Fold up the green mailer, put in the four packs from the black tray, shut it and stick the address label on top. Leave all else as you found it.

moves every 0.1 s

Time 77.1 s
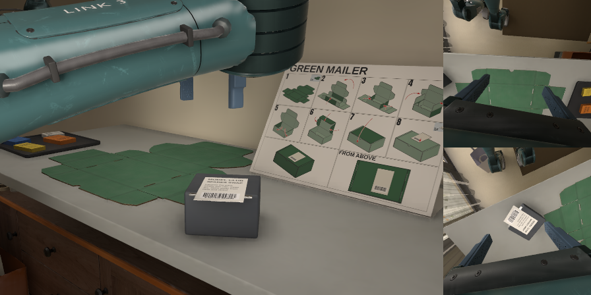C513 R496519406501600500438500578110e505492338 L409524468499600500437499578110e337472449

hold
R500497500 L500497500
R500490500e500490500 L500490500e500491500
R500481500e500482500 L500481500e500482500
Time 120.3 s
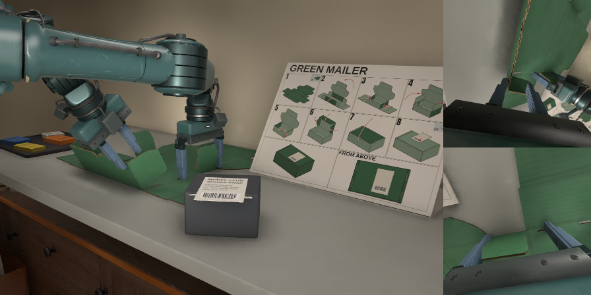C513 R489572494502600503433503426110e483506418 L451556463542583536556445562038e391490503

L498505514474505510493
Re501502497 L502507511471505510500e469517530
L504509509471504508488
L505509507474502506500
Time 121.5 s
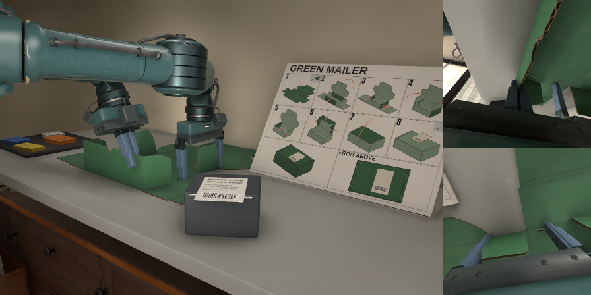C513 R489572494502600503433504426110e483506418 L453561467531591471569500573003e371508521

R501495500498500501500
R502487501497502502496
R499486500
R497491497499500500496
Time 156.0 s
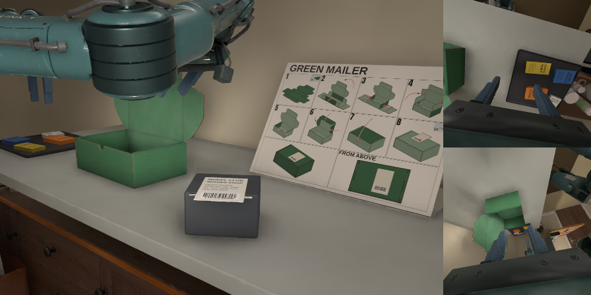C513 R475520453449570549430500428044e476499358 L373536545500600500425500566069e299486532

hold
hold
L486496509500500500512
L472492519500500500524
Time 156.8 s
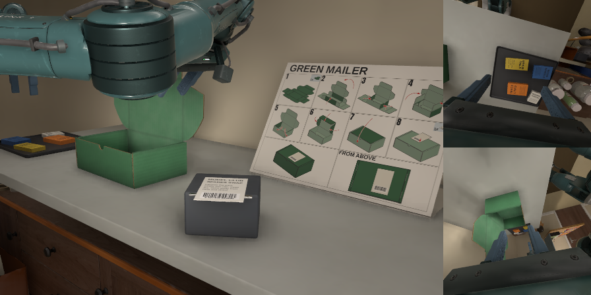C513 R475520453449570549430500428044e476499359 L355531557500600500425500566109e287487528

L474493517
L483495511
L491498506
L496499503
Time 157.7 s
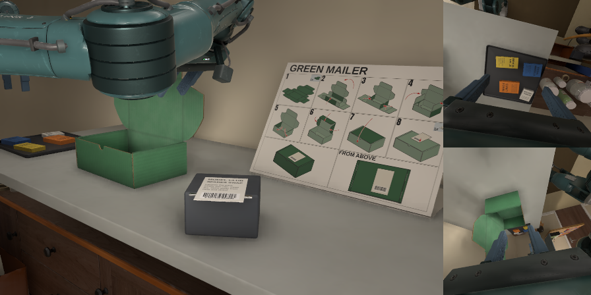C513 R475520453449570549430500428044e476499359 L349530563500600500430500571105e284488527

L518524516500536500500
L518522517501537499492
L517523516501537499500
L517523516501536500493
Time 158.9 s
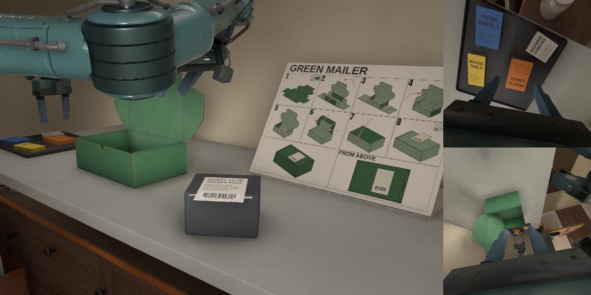C513 R475520453449570549430500428044e476499359 L368555580500600500556500583071e308493535

hold
L500500500500501500500
hold
hold
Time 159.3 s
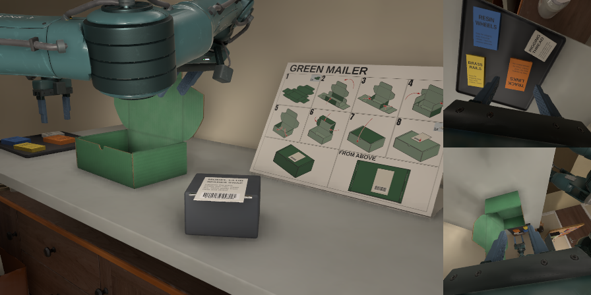C513 R475520453449570549430500428044e476499359 L368556580500600500557500582071e309493535

L501519500
L502536501
L501541501
L500532501500500500473
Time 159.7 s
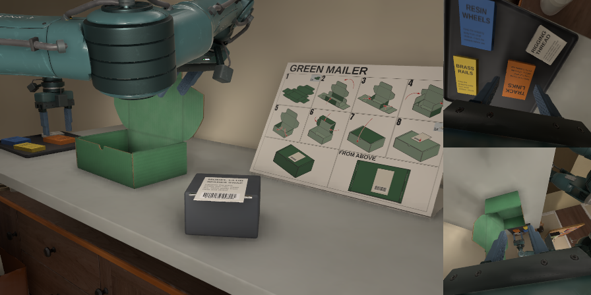C513 R475520453449570549430500428044e476499359 L369567581500600500557500582071e311498535

L500518500
hold
hold
hold
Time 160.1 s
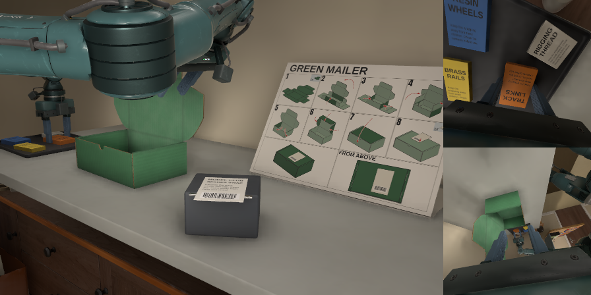C513 R475520453449570549430500428044e476499359 L369572581500600500557500582056e311500535

hold
L505479493500496500500
L511460483500492500500e492481500
L522458468500485499500e494480499
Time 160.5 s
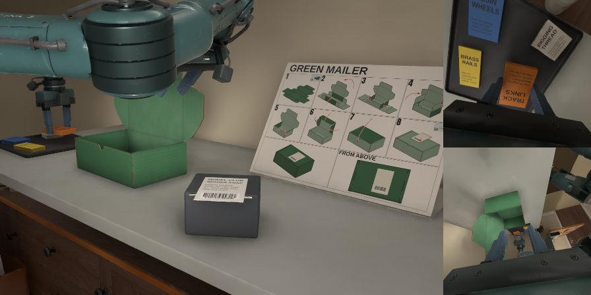C513 R475520453449570549430500428044e476499359 L372561576500600501551499586056e310496535

L530470455499479500500e502484500
L534478449498475501500
L536478447498475500500
L536478447499475500500
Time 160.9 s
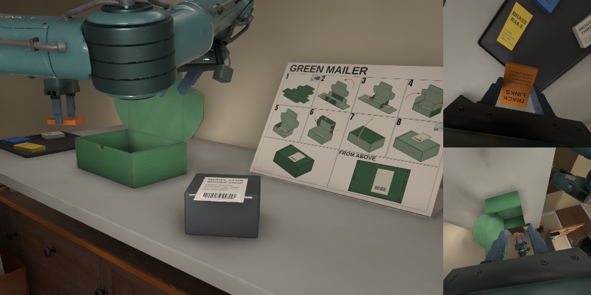C513 R475520453449570549430500428044e476499359 L386551555500600500517500598056e312491535

L536479448499475500500
L539483449499476500500e532489500
L542489451499477501500e539489498
L546495454499478500500e547491495
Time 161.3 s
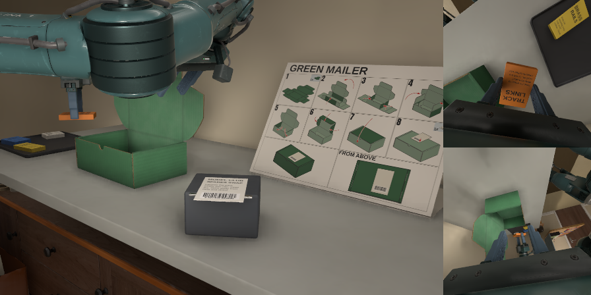C513 R475520453449570549430500428044e476499359 L403545534500600501483499599056e325486535

L549500456499480500500
L550501456499481500500
L550501456499481500500
L550502456499481500500e553498479
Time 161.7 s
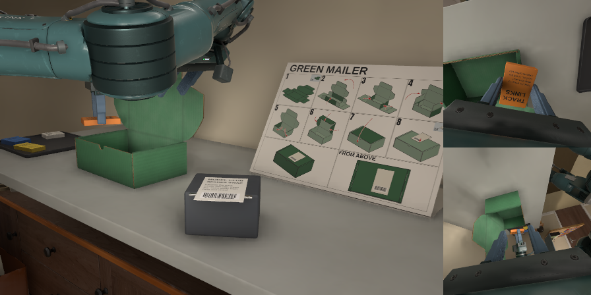C513 R475520453449570549430500428044e476499359 L423546515499600500456500590056e347486530

L551502457499481499500
L551502457500481499500
L548502458500481500500
L538501467500485500500
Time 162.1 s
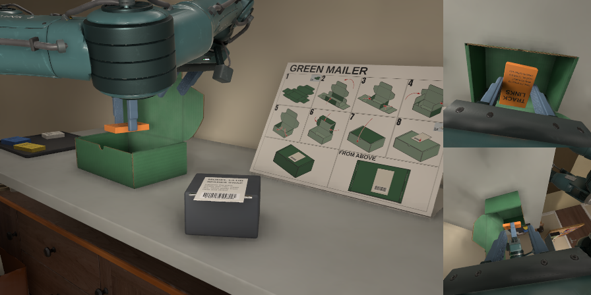C513 R475520453449570549430500428044e476499359 L444546497499600500433500575056e369486517

L526501478500490499500
L514500489500495499500
L506500496
L502500500500499500500
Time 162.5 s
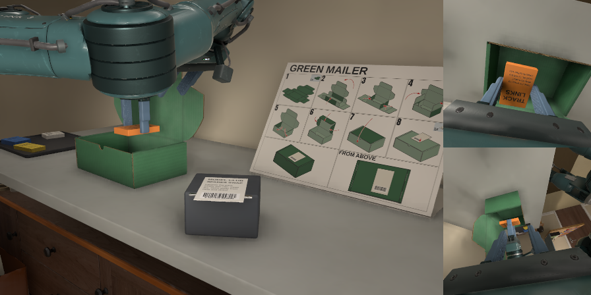C513 R475520453449570549430500428044e476499359 L449546492500600500429500570056e376487510

L500500500e499498500
Le499496500
hold
hold
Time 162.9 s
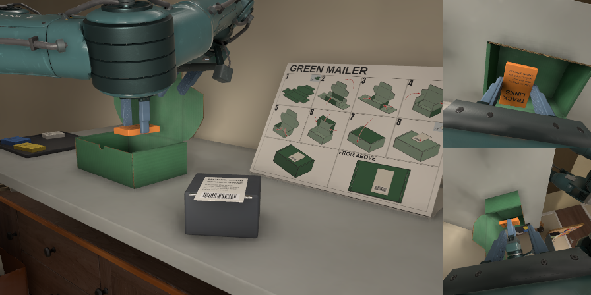C513 R475520453449570549430500428044e476499359 L449546492500600500428500570056e376486510

L506518505
L510536509500499500500
L508548507
L503548503
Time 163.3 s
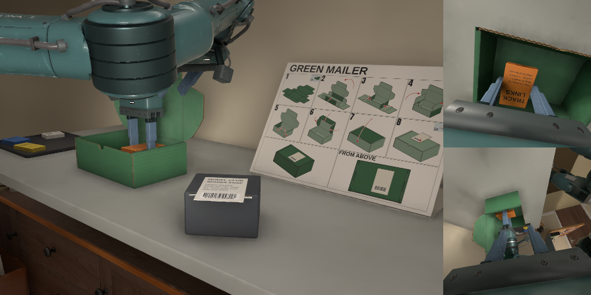C513 R475520453449570549430500428044e476499359 L452561495500600500428500569056e378494508

L500540500e501518497
L499529500500500500514
L500515500500500500510
hold
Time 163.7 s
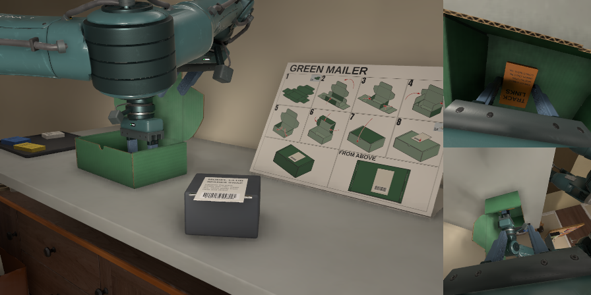C513 R475520453449570549430500428044e476499359 L452572495500600500428500569066e379501506

L500500500
hold
hold
L500472500
L499445501
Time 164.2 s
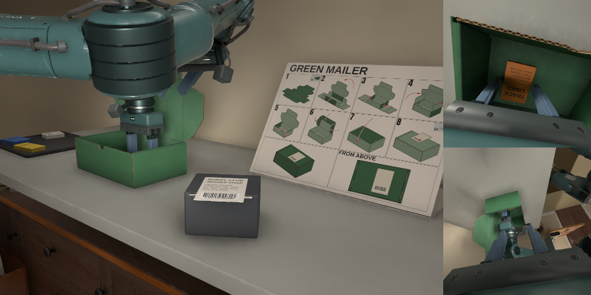C513 R475520453449570549430500428044e476499359 L452564495500600500428500569066e379499507

L494436505500502499500
L484448511500505500500e483470516
L469468523500513500500e470478527
L455485532500520500500e456489536
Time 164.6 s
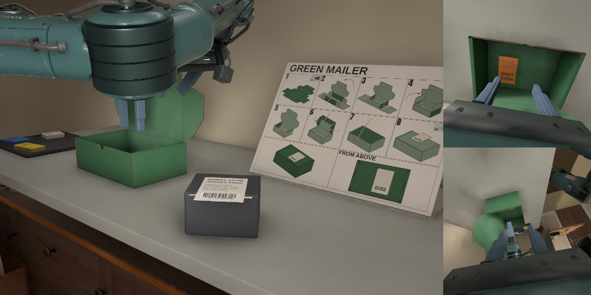C513 R475520453449570549430500428044e476499359 L443546502500600500437500578066e371487515

L446495538500523500500e446495538
L444498540500524500500e444496533
L444500540500524500500
L444500540501524500500
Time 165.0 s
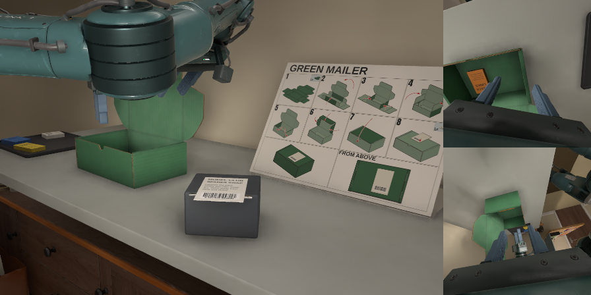C513 R475520453449570549430500428044e476499359 L420545518501600500467500595066e348485529

L443501540501523500500
L443501540501522501500e441503512
L443504539500520501500e443504507
L443507539500518501500e444504502
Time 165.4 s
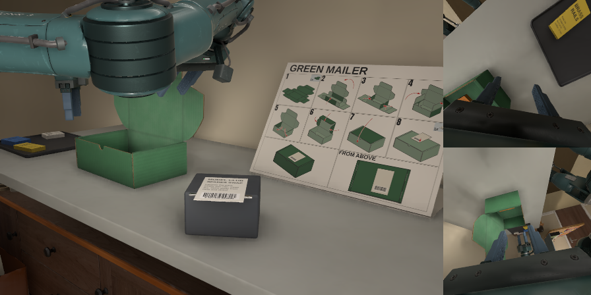C513 R475520453449570549430500428044e476499358 L396546535501600500498500600066e323487535

L443510538501517500500e446507498
L443509538501517500500e448506494
L443509538501517501500
L443510538501517501500
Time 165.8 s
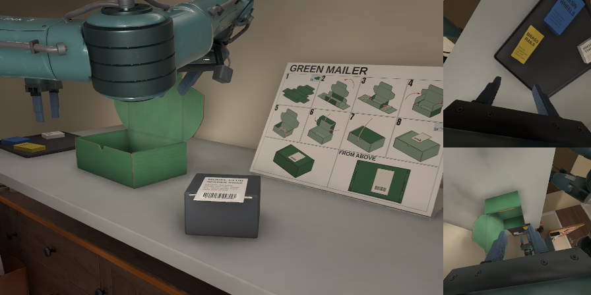C513 R475520453449570549430500428044e476500359 L372550551500600500523500597066e301490533

L443509538501517500500
L443509538500516500500
L443509538501516501500
L445509536501516501500e476502488
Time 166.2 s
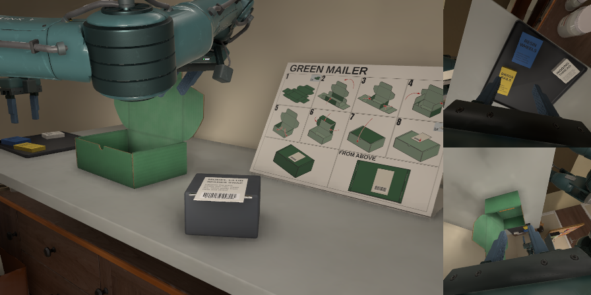C513 R475520453449570549430500428044e476500359 L348554567500600500545500589066e285493528

L456508528501513500500
L471505520501509500500
L485503511501505501500
L494500505500503500500
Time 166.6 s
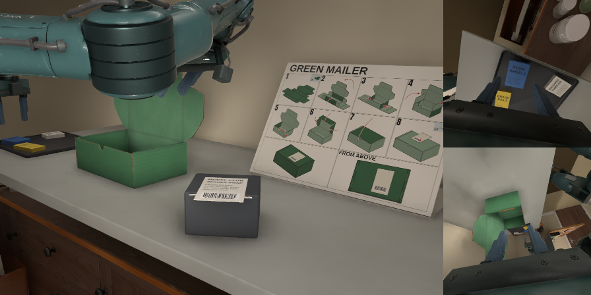C513 R475520453449570549430500428044e476499359 L337556575500600500555500583066e280494525

L498500501500501500500
hold
hold
L501518499500500500497
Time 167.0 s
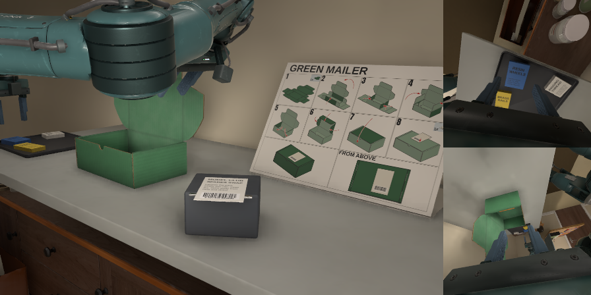C513 R475520453449570549430500428044e476499359 L337556575500600500555500583066e280494525

L501536498
L500540499
L500532500500500500478
L500518500
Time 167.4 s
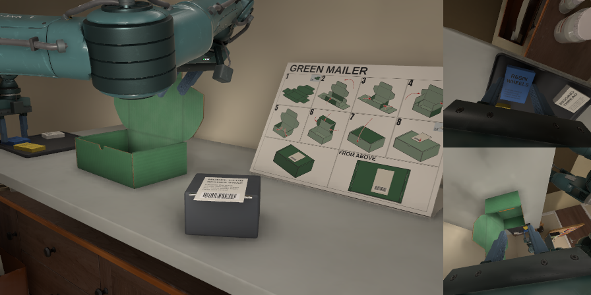C513 R475520453449570549430500428044e476499359 L337570575500600500556500583054e282497526

L499507500
hold
hold
hold
L506486495500498500500
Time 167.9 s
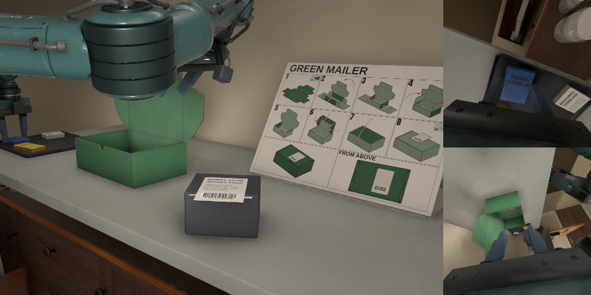C513 R475520453449570549430500428044e476499359 L337570574500600500555500583053e282497526

L516468488500495500500
Re500500499 L533465479500491500500e507490504
L546476470499487500500e518490509
L553484466499485500500
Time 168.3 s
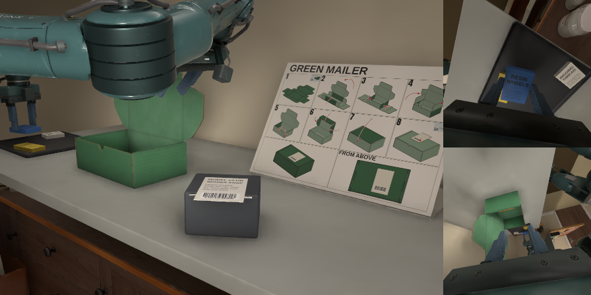C513 R475520453449570549430500428044e476499359 L352558564500600500542500591053e285494528

L554486464499484500500
L554486464499484500500
L554486464499484500500
L554486465499484500500e542492511
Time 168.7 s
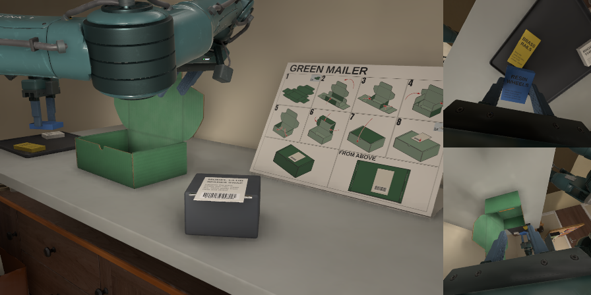C513 R475520453449570549430500428044e476499359 L374552549500600500520500598053e299492533

L553486465499484500500e543488508
L553486465499484500500
L553487465499484500500
L554488465499483499500
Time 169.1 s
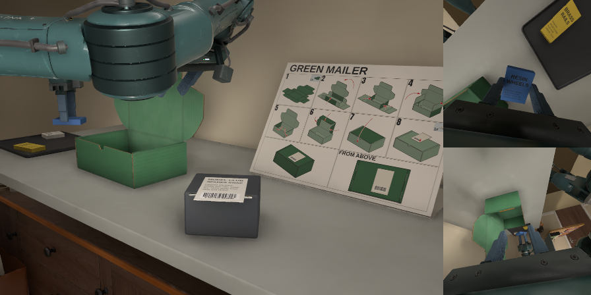C513 R475520453449570549430500428044e476499359 L397547534500600500497500600053e319487535

L553492466500480500500
L553496467500473500500e555493491
L554500468499468500500e554495487
L553502469499465500500e553498483
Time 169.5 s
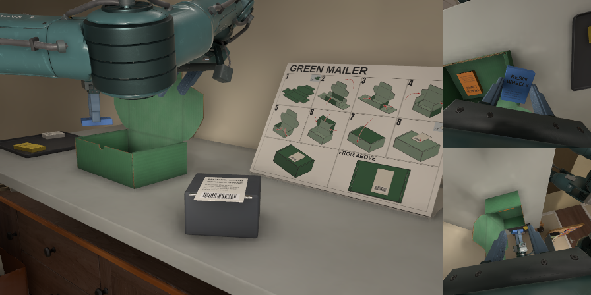C513 R475520453449570549430500428044e476499359 L419545520499600500458500591053e342485531

L551504470499466500500e552501479
L541503476500473500500
L528502484500482499500
L514500492500490499500
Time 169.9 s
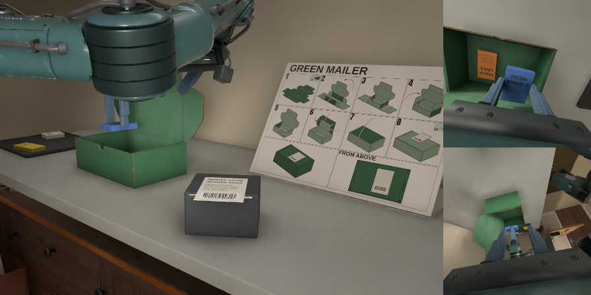C513 R475520453449570549430500428044e476499359 L435546511500600500429500571053e360486523

L506500497500495499500
hold
L500501500500500500500
hold
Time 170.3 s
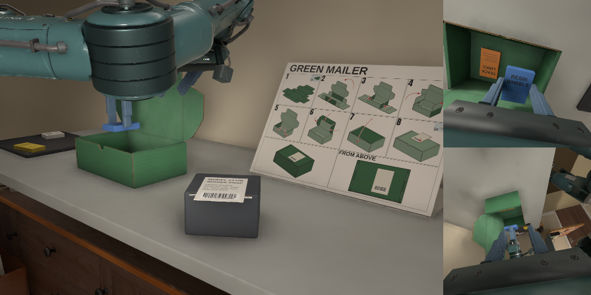C513 R475520453449570549430500428044e476499359 L435547511500600500427500569053e361486523

hold
L499519500
L499538498500501500500
L498548497
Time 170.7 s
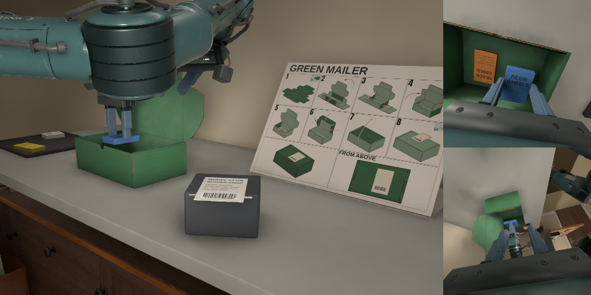C513 R475520453449570549430500428044e476499359 L435557510500600500428500569053e361490523

L499545497500501500500e503520499
L499538498500501500500
L499528499500501500514
L499516500500500500510
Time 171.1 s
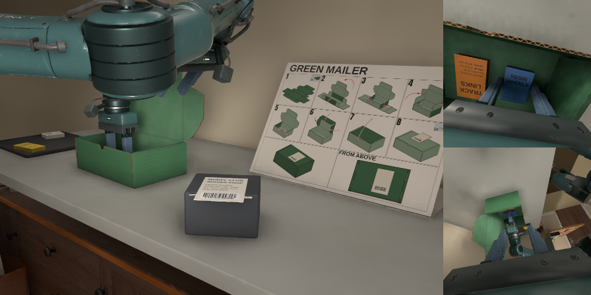C513 R475520453449570549430500428044e476499359 L434571509500600500429500570064e362498522

hold
hold
hold
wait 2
L500473501
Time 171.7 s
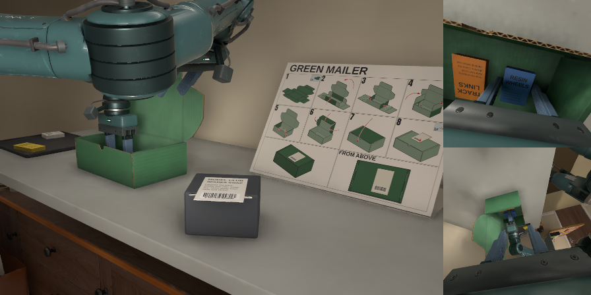C513 R475520453449570549430500428044e476499359 L434572509500600500429500570063e362499522

L499447501
L495438503500502499500e491466505
L486448506500507500500
L470466516500518500500
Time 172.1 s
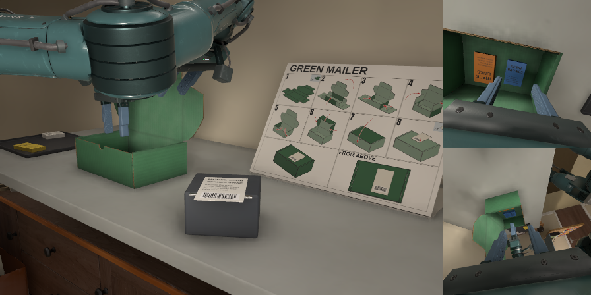C513 R475520453449570549430500428044e476499359 L432550511501600500432500573063e358487525

L455484523501529500500
L445494528501534500500
L443497530501535500500e441499517
L443501531500533500500e441500512
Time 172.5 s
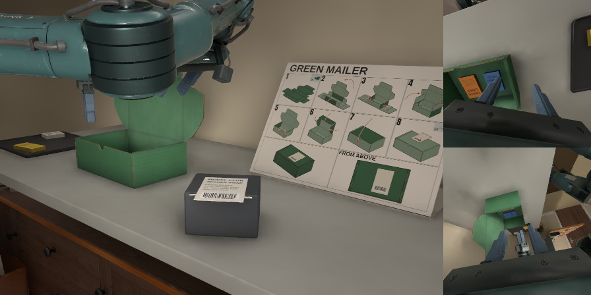C513 R475520453449570549430500428044e476499359 L411545522501600500471500596063e336485533

L443505532500531500496e443503507
L443509533501527500500
L444511533501525500497
L444513534501524501500
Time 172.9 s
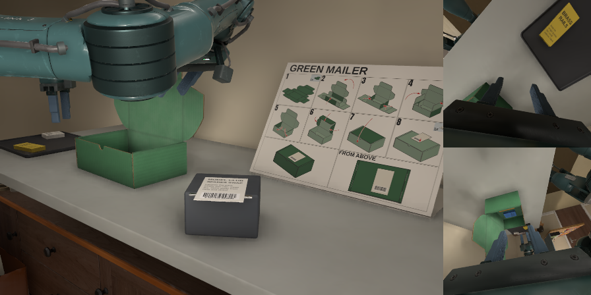C513 R475520453449570549430500428044e476500359 L387548536501600500511500599057e311488535

L445514534501523501500
L445514534501523500500e453507488
L447513532500523500497e457504486
L457510526501518501500
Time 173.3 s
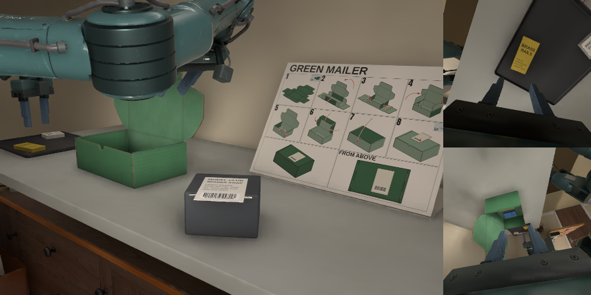C513 R475520453449570549430500428044e476499359 L364554550501600500544500590054e291492530

L471507517501512501500
L485503509501507500500
L494501504500503500500
L498500502
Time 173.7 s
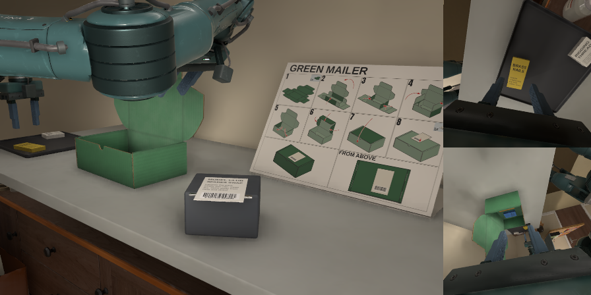C513 R475520453449570549430500428044e476499359 L356556555501600500554500584054e285493528

hold
hold
hold
L501519500
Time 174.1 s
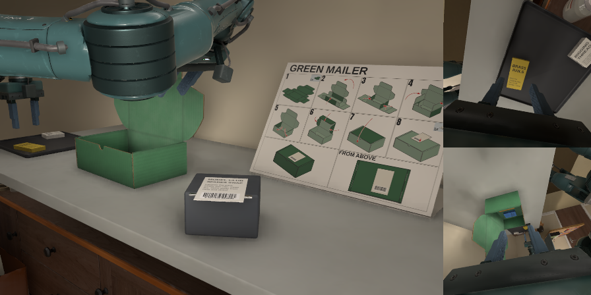C513 R475520453449570549430500428044e476499359 L356556555500600500554500584054e286493528

L501536501
L500540501
L500532500500501500479
L500519500
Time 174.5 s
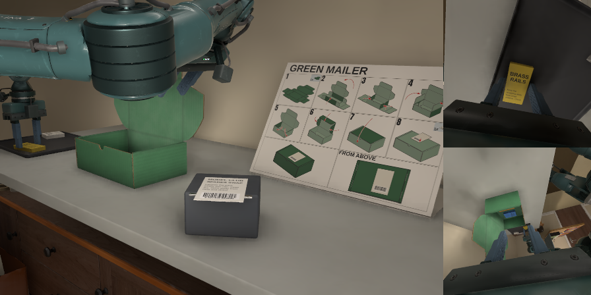C513 R475520453449570549430500428044e476499359 L356571555500600499555501583045e288496529

hold
hold
hold
hold
L507480495500496500500
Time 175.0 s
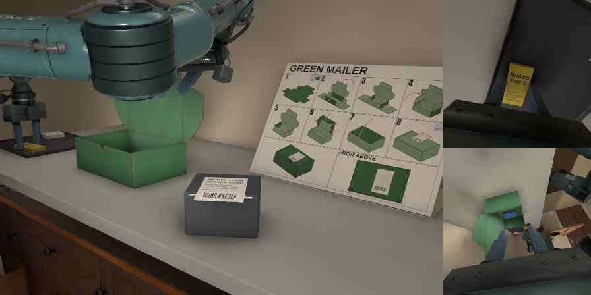C513 R475520453449570549430500428044e476499359 L356571555500600499555501584043e288497529

L516461490500493500500
L533460480500487500500e518487507
L546472472500481500500e534487512
L553479468499478500500
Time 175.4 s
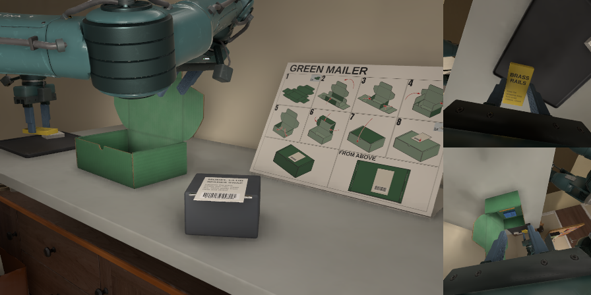C513 R475520453449570549430500428044e476499359 L371556546500600501535499594043e295492532

L554480467499477500500
L553480467499477500500
L554480467499477500500e551489505
L554482467499476500500e552488501
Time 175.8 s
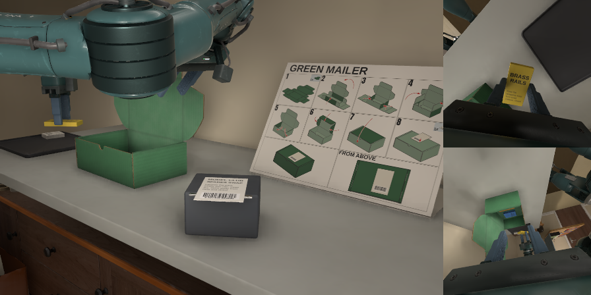C513 R475520453449570549430500428044e476499359 L394548532500600500502500600043e316489535

L555486468499475500500e554490497
L555493469499471500500e557492492
L556498470499467500500
L557502470500465500500
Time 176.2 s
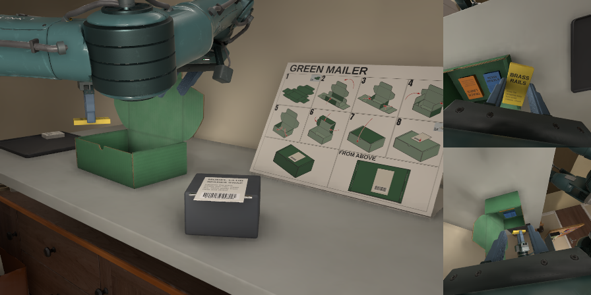C513 R475520453449570549430500428044e476500359 L417545519499600500459500591043e340485532

L555503471500466500500
L544503477500473500500
L530502485499481499500
L516501493499490499500
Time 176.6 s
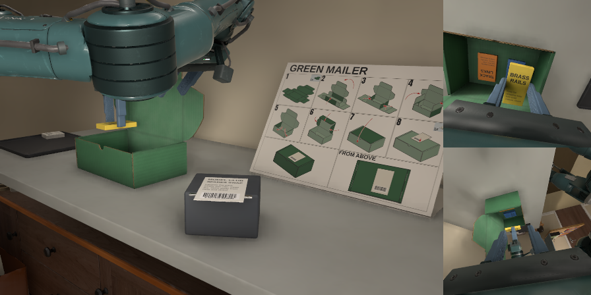C513 R475520453449570549430500428044e476499359 L434546510500600500430500571043e359486524

L506501497500496499500
L502500499
hold
hold
hold
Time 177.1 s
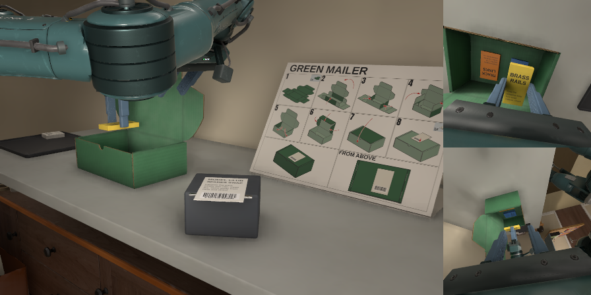C513 R475520453449570549430500428044e476499359 L435546509500600500429500570043e360486523

L500516500e501504500
L500531500
L499539500
L500537501500499500500
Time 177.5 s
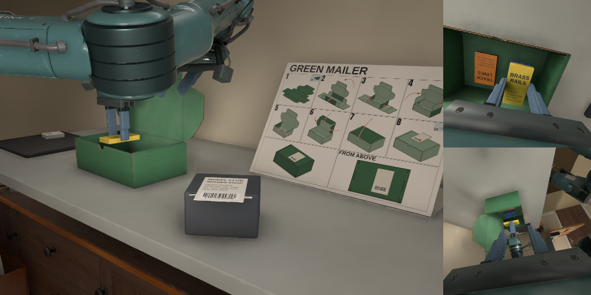C513 R475520453449570549430500428044e476499359 L435557509500600500429500571043e361491523

L500533500
L500526500500500500515
L500515500500500500510
hold
